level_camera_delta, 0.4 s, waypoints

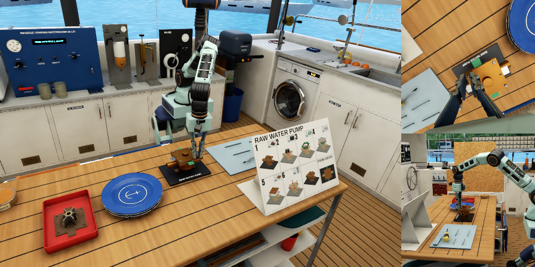R 17 632 922, 0 100 0, -98 0 -22, 13. Base. Camera 745, 2 50 87, 100 -5 0

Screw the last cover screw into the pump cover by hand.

R500502499500389500501 B500500500
